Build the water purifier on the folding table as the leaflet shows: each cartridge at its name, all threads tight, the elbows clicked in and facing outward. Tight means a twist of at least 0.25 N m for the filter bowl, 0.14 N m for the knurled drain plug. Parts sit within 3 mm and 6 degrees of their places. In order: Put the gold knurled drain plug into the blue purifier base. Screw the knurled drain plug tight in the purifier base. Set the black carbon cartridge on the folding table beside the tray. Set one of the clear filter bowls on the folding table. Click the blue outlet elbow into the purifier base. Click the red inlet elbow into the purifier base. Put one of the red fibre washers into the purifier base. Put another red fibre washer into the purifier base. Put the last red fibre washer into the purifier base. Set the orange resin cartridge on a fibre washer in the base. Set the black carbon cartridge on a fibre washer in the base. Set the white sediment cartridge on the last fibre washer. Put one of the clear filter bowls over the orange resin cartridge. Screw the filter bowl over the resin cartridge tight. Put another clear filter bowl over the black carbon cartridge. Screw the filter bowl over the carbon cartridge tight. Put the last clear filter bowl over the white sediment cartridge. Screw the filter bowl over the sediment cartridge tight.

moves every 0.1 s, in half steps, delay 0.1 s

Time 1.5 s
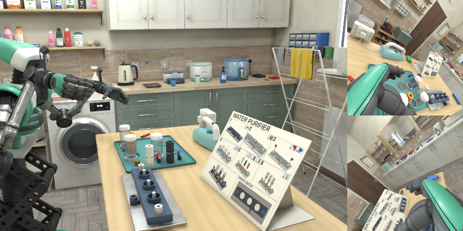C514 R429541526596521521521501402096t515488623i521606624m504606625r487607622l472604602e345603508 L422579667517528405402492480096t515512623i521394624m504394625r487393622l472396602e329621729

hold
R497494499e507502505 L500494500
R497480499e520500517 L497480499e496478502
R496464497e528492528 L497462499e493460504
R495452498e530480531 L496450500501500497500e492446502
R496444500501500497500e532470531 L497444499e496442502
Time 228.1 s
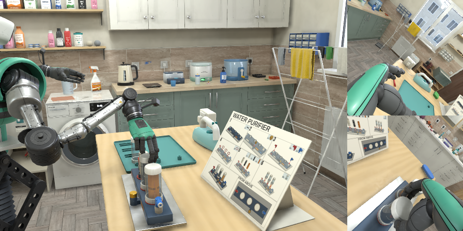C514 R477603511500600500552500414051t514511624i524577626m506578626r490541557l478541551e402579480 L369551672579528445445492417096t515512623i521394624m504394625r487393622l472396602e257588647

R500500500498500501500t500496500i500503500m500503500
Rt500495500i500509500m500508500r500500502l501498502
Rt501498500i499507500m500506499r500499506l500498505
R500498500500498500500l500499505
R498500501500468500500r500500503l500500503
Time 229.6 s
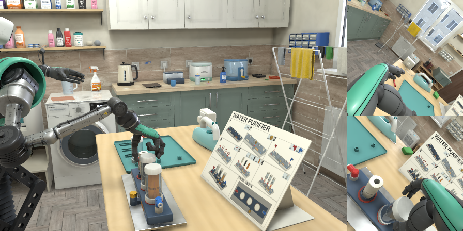C514 R476603512500600498581501559063t515507624i524586626m506586625r490540566l479539559e383576469 L369551672579528445445492417096t515512623i521394624m504394625r487393622l472396602e257588647

R500498500502386499500
R500498500500386500500
R499498498500386500500e588444521
R499498498500386500500
R499498498500388500500t500502500m501499500
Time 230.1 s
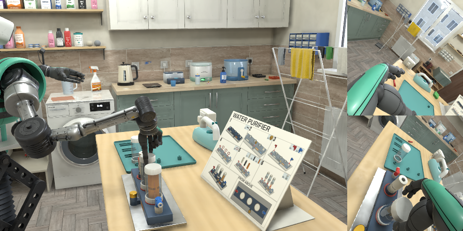C514 R476603512501600500502500600063t515507624i524586626m506586625r490540566l479539559e402569474 L369551672579528445445492417096t515512623i521394624m504394625r487393622l472396602e257588647

R499498498498388501500t500505500i500496500m501495500e579434542
R499498498498388501500t500505500m500495500
R501498497498420501500t500505500i500496500m500495500
R500496500498464501500t500499500i500496500m500495500
Rt500499500i500495500m500495500
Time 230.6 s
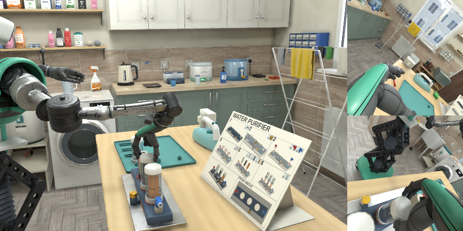C514 R476603512500600501415500552055t515511624i524582626m506581625r490540566l479539559e420554483 L369551672579528445445492417096t515512623i521394624m504394625r487393622l472396602e257588647

Ri500495500m500495500
Ri500494500m500495500
R500500500500528500500i500494500m500501500
R500502500500566500500t500504500i500498500m500499500e464532471
R502502499502590499500t500513499i499495498m500495498r500500498l500500499
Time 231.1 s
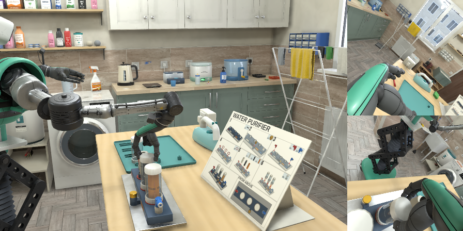C514 R476603512500600500416500555051t515509624i524575626m506576626r490540566l479539559e420554483 L369551672579528445445492417096t515512623i521394624m504394625r487393622l472396602e257588647

R502500499502596499500t501522498i499491498m500490498r500500497l500500497
R501500502503596501500t503524497i499488498m499489497r500500497e432554466
R501500502501596502500r500500497l501500498
R499500503501596502500t503525496i498487498m500487497r500500497l501501498
R499500503500596500500r500500497l501501498e423538475
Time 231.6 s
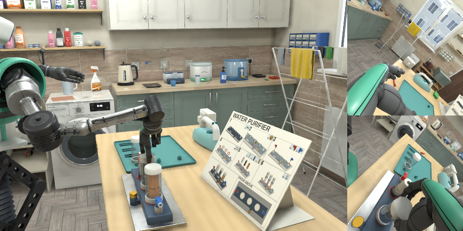C514 R476603512500600500485500599047t514512624i524575626m506575625r490540562l479539556e404567474 L369551672579528445445492417096t515512623i521394624m504394625r487393622l472396602e257588647

R499502503502596499500i498487497r500500497l500500498
R498502501502594499500t504525495r500501497l500500498
R498500501503582501500
R499500503501566502500t506525496r500501498l500501498
R499502503500556500500
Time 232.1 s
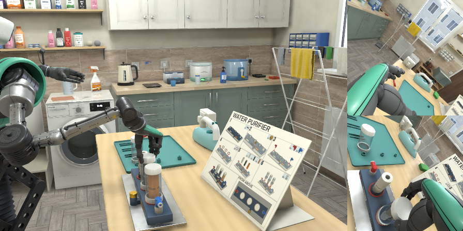C514 R477603512501600499558500581047t513513624i524574626m506575626r490541558l479540553e386575470 L369551672579528445445492417096t515512623i521394624m504394625r487393622l472396602e257588647

R496500502500554500500e479522507
R496500502500552500500r499501499l500501499
R496502502501552502500e490522512
R496500502501552502500
R496500502500552500500
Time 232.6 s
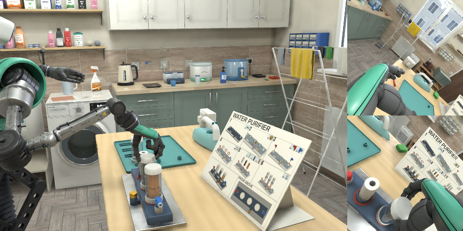C514 R477603512500600500593500538047t514513624i524575625m506575626r490542556l478542551e381579471 L369551672579528445445492417096t515512623i521394624m504394625r487393622l472396602e257588647

R497500504498552501500t505524496i498486497m499487496r500501499
R497500504499554503500
R497500504501554502500
R496500502500552500500
R496500502498552501500
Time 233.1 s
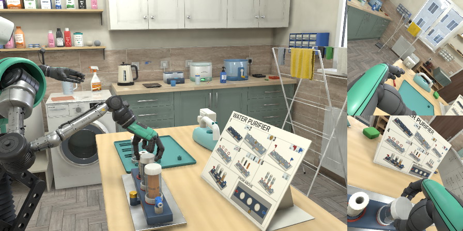C514 R477603512500600500600500490047t515513624i524575625m505575626r490543556l478542551e383582473 L369551672579528445445492417096t515512623i521394624m504394625r487393622l472396602e257588647

R497500504499552503500e535490506
R497500504499554503500e540484503
R496500502498554501500
R496500502498554501500
R498498501499552503500
